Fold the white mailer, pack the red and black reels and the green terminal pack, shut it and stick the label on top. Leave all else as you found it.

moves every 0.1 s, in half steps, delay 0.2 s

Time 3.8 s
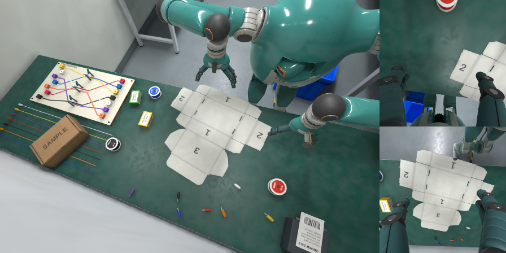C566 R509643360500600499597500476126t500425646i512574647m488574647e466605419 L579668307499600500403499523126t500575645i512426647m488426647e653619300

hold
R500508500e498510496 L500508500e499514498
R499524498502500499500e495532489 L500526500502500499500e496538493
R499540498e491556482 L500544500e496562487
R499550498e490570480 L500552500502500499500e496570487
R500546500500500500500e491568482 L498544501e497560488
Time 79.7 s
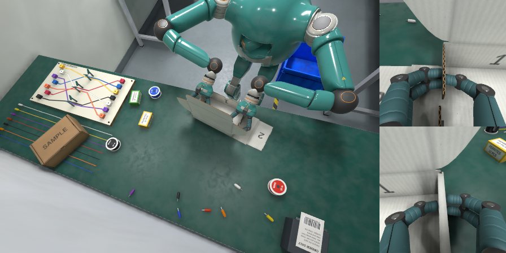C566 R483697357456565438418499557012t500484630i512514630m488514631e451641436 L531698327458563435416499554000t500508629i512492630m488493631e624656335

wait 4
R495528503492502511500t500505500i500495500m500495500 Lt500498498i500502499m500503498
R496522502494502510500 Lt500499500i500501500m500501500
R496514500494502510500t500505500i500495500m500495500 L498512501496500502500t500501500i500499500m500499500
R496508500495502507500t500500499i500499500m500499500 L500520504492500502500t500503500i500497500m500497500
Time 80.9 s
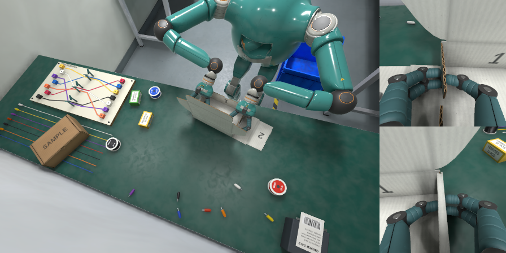C566 R483697357455565439418497558007t500486630i512510631m488510631e451641435 L531699328457562435417500555005t500512629i512489630m488490631e624656335

Rt500506497i500496498m500496498 L504516503t500495497i500505498m500505497
hold
hold
Rt500506496i500496498m500495497 L504518503496500502500t500495497m500505497
R499510503t500507496 L504520503502500499500
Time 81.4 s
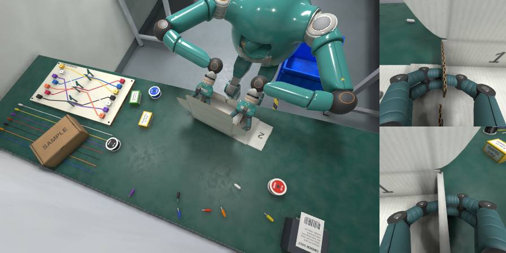C566 R483697357455565439418497557005t500487630i512510630m488510631e451641435 L531699328457563435416500555000t500509629i512492630m488493630e624656335

R499510503494500505500 L504520503501500497500i500505498
R499512503492500506500 L504518503499500498500
R499516503492500506500 L501518502500500500500t500495497i500504498
R499520503492500506500 L501516502498500501500
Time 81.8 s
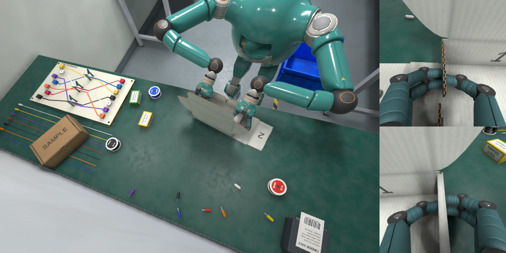C566 R483697357455564438418497557005t500488630i512510630m488510630e451641435 L531700328459567438416500555000t500509629i512492630m488493630e624656335

R499524503491500509500
R499526503t500505497m500496498
R497530504t500502499i500499499m500498499
R497532504t500499500i500501500m500501500
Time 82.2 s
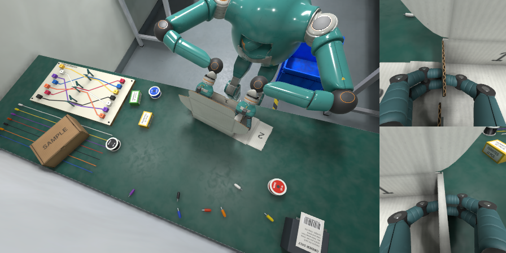C566 R483697357454563438418497558005t500488630i512510630m488510630e451642435 L531700328460568438416500555000t500509628i512492629m488493631e624656335

R497534504t500497500i500502500m500502500
R497534504t500497500i500503500m500503500
hold
hold
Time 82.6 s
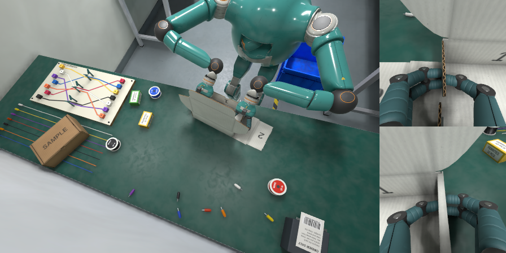C566 R483698357454564438418498558009t500486630i512512630m488512630e452642435 L532700329460568438416500555000t500509628i512492629m488493631e624656335

hold
R496516502494500505500t500506499i500496500m500496500 L498510501498502501500t500493496i500505499m500507496
R499504503498500501500t500507499i500495500m500495500 L496508500500502500500t500488492i500509496m500511492
R498500501m500495500 L496506500500500500500t500485489i500512494m500514490
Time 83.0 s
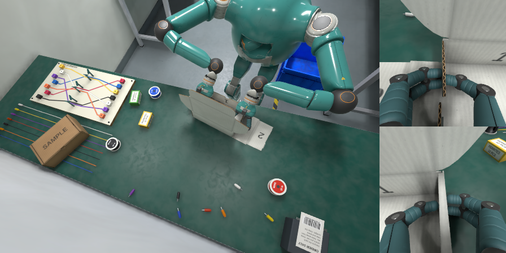C566 R484698357456566439418498557011t500485630i512513630m488513631e451642435 L531700329460568439416500555000t500508628i512492629m488493631e624656335

R499500498494500505500t500502498i500498499m500498498
R495500489495498504500t500508493i500493495m500493495 L496506495498498501500m500515490
R491502482496496502500t500514489i500488492m500488492 L493506490
R489502478496496502500t500516488i500487491m500486491 L492506488498496501500
